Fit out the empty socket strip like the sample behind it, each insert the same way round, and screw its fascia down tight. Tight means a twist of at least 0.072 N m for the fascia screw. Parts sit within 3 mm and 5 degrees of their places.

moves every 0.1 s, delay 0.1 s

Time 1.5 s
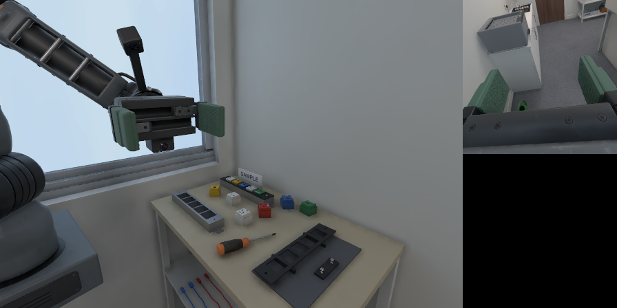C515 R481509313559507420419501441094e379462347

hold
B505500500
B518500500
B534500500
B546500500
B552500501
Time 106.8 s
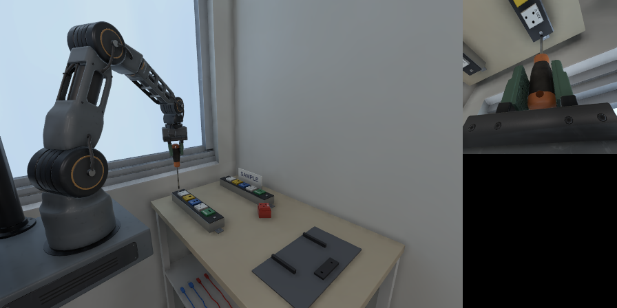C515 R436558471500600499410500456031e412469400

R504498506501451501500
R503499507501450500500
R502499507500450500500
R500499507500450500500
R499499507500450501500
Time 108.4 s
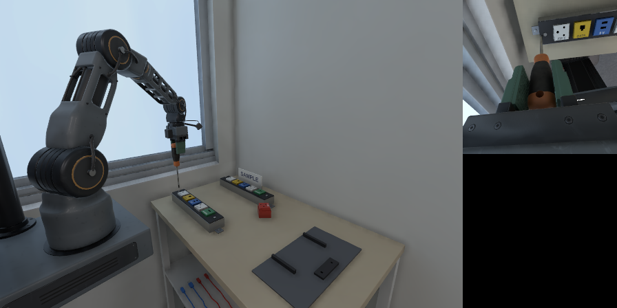C515 R436558478500600500566500425031e413471405

R503504493
R500505496
R498505499
R498505499
R499505499
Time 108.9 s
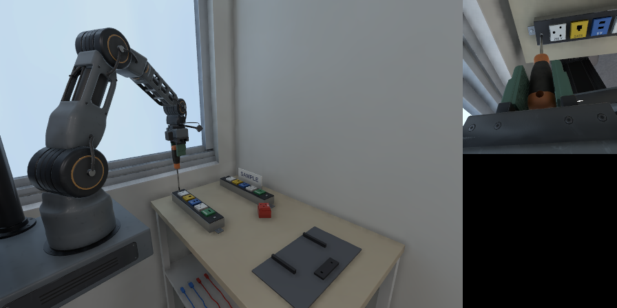C515 R437560475500600500566500425031e414471404

R500505500500501500500
R501506499500509500500
R502506498500520500500
R502506497500531500500
R502506496500540500500
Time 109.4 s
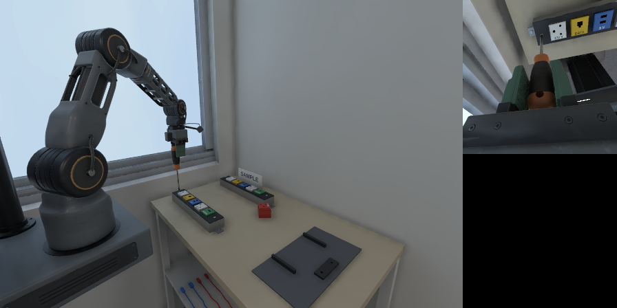C515 R437561475500600500555500416031e414471404

R502506496500544500500
R501506495500544500500
R500506495500544500500
R499505495500544500500
R499505496499544500500
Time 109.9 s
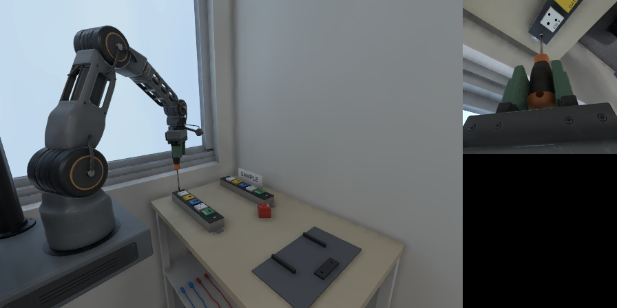C515 R438561472499600500474500404031e414470402

R498505496499544500500
R497505496500544499500
R496505496500544499500
R496505497499545500500
R496505498499545500500
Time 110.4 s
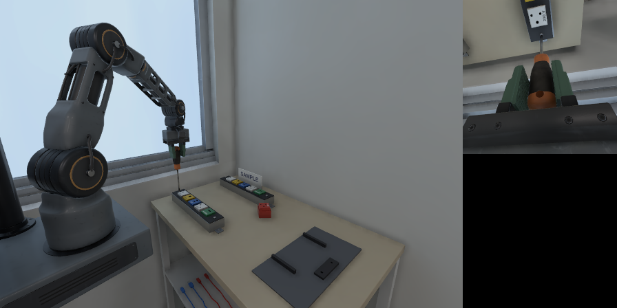C515 R437561470500600500416500445031e413469401

R496505499500544500500
R496505499500544499500
R496505500499544500500
R496505501499544500500
R496505501499544499500
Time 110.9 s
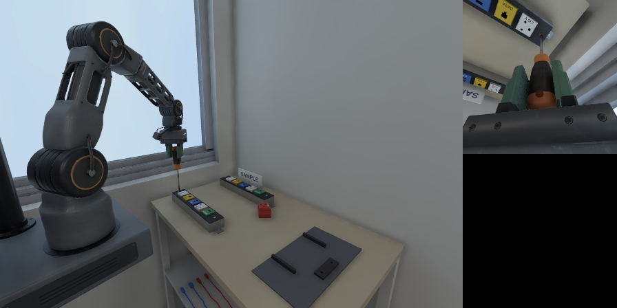C515 R434561470499600500405499530031e412469400

R496505502500544499500
R496505502500544499500
R497505503499541500500
R498505502499526500500
R500505500500511500500
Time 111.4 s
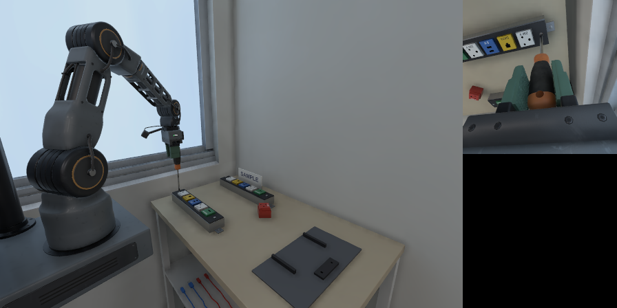C515 R432561471500600500452500588031e411469401

R500505499
hold
hold
R500502500
R501499499499496500500
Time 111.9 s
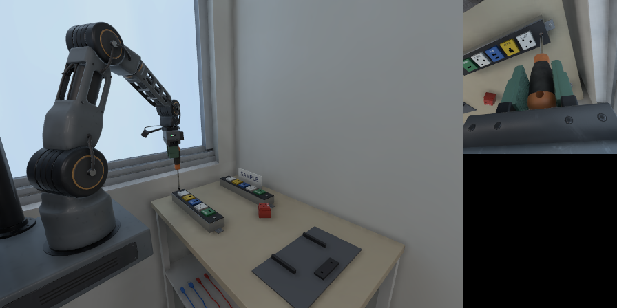C515 R432561471500600500456500590031e411469400

R502497498499479501500
R503495497500460501500
R505496498500451500500
R505497498500450500500
R505498500500449500500
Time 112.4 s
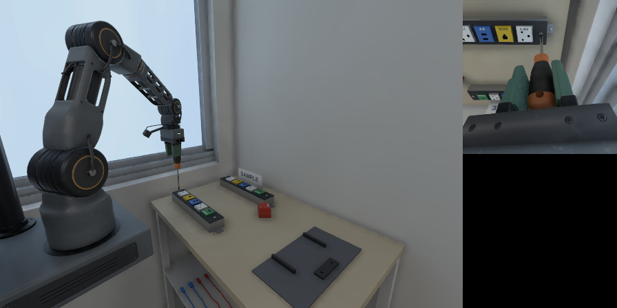C515 R433559470500600500414500550031e412469399

R505497501500449500500
R505497502500449500500
R505498503500449500500
R505498504500449500500
R504498506500449501500
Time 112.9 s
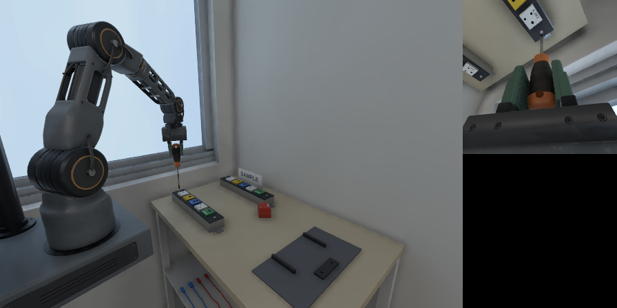C515 R436558471500600500405500468031e412469400

R503498507500449501500
R502498507500449500500
R501499507501449500500
R500499507501449501500
R500500506500449501500
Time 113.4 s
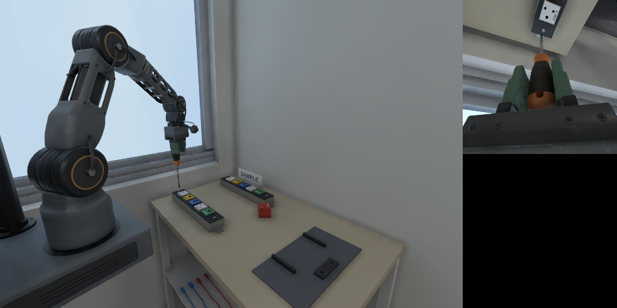C515 R437557474500600500470500405031e413470402

R499500506500449500500
R497500506500449500500
R497499505501452500500
R498500503501470500500
R499502501500489500500
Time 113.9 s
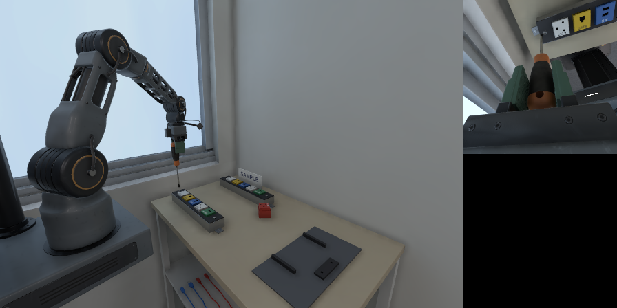C515 R436557478500600500563500422031e413471405

hold
hold
hold
R502501495
R503503491
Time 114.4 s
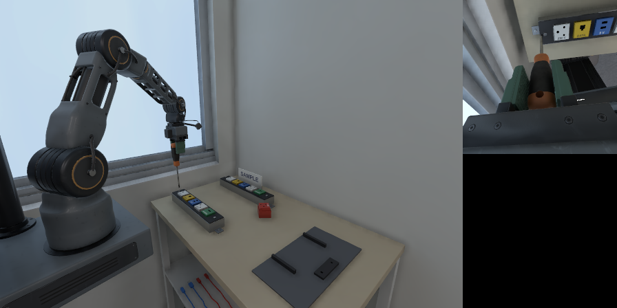C515 R436558478500600500566500425031e413471405

R502504493
R499505496
R498506499
R498505499
R499505499
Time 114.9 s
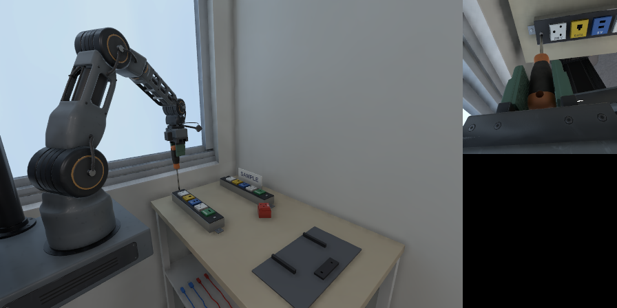C515 R436561475500600500566500425031e413471404

R500505500500501501500
R501505499500509501500
R502506499500520501500
R502505497500531500500
R502505497500539500500
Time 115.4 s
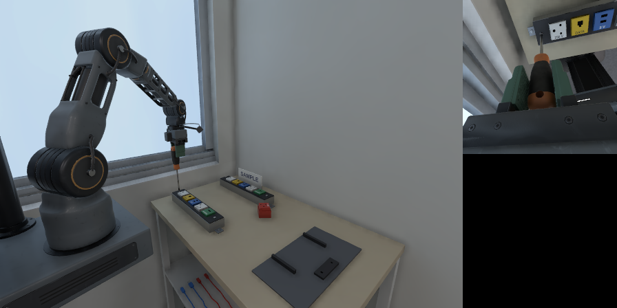C515 R437561475500600500555500417031e414471404

R502505496500543500500
R501504496500544500500
R500504495500545500500
R500504496500543500500
R500504497500532500500
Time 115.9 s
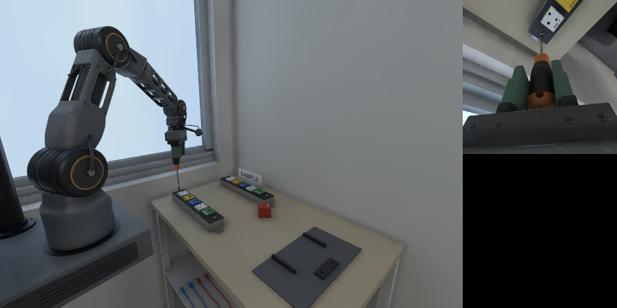C515 R437561473500600500482500402031e414470403

R500504498499522500500
R500500501500491500500
hold
hold
hold
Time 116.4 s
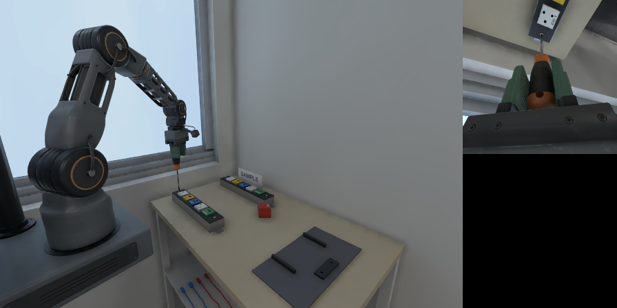C515 R437561472500600500466500406031e413470402

hold
R500497501
R501493500501501500500
R504486499503506501500
R509483497506513502500
R514488496507520504500
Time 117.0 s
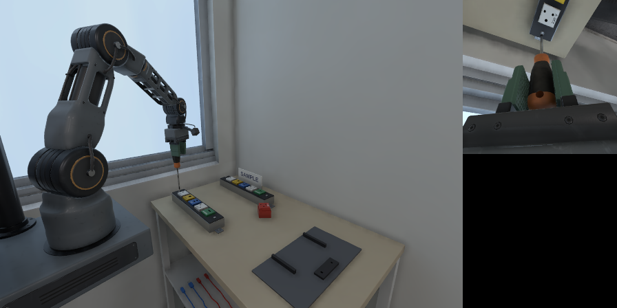C515 R438557472499600503460502408031e413469399

R516494494507525505500
R518497494506528506500
R518498493505529507500
R518499492505528507500
R517499492505528507500
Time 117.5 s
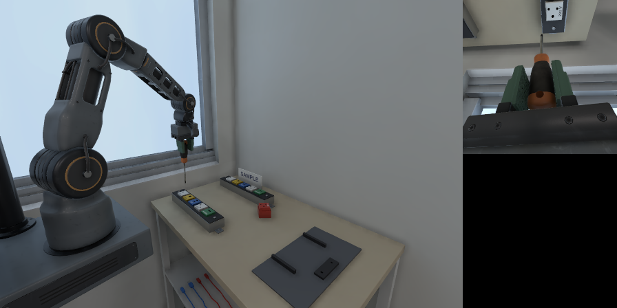C515 R448554469493598516422505438031e416467394

R517498492505528508500
R518498492505528508500
R518499491505528508500
R517500490505528508500
R517500490505528508500
